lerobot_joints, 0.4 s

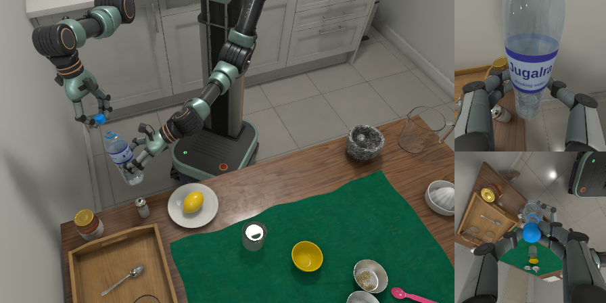R joints 64 -18 48 4 -105 -165, 671 -17 1091, 6 23 -97, -100 -1 -7, 20, tips 0 -19 145, 12 20 145, -12 18 145. L joints 20 -8 71 -132 49 -167, 671 27 921, 63 -65 -43, -76 -62 -19, 48, tips 0 32 144, 12 -32 146, -12 -33 146. Torso joints 789. Camera 1119 576 1800, -55 -25 -79, -42 91 1
{"right_j1.pos": 63.7, "right_j2.pos": -17.5, "right_j3.pos": 47.7, "right_j4.pos": 4.2, "right_j5.pos": -105.3, "right_j6.pos": -164.5, "right_grip.pos": 16, "right_thumb_x.pos": 0.0, "right_thumb_y.pos": -18.5, "right_thumb_z.pos": 145.2, "right_index_x.pos": 11.5, "right_index_y.pos": 19.7, "right_index_z.pos": 145.5, "right_middle_x.pos": -11.5, "right_middle_y.pos": 18.3, "right_middle_z.pos": 145.2, "left_j1.pos": 19.6, "left_j2.pos": -7.5, "left_j3.pos": 71.1, "left_j4.pos": -132.1, "left_j5.pos": 49.3, "left_j6.pos": -167.1, "left_grip.pos": 38, "left_thumb_x.pos": 0.0, "left_thumb_y.pos": 32.2, "left_thumb_z.pos": 144.4, "left_index_x.pos": 11.5, "left_index_y.pos": -32.4, "left_index_z.pos": 146.2, "left_middle_x.pos": -11.5, "left_middle_y.pos": -33.0, "left_middle_z.pos": 146.3, "t1.pos": 788.6}

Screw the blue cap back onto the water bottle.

{"right_j1.pos": 62.3, "right_j2.pos": -18.0, "right_j3.pos": 47.6, "right_j4.pos": 3.6, "right_j5.pos": -103.8, "right_j6.pos": -164.7, "right_grip.pos": 5, "right_thumb_x.pos": 0.0, "right_thumb_y.pos": 10.5, "right_thumb_z.pos": 130.3, "right_index_x.pos": 11.5, "right_index_y.pos": -3.8, "right_index_z.pos": 135.9, "right_middle_x.pos": -11.5, "right_middle_y.pos": -5.4, "right_middle_z.pos": 133.8, "left_j1.pos": 19.5, "left_j2.pos": -7.5, "left_j3.pos": 71.2, "left_j4.pos": -132.2, "left_j5.pos": 49.3, "left_j6.pos": -167.0, "left_grip.pos": 26, "left_thumb_x.pos": 0.0, "left_thumb_y.pos": 0.4, "left_thumb_z.pos": 131.9, "left_index_x.pos": 11.5, "left_index_y.pos": -6.0, "left_index_z.pos": 138.8, "left_middle_x.pos": -11.5, "left_middle_y.pos": -6.6, "left_middle_z.pos": 138.8, "t1.pos": 788.7}
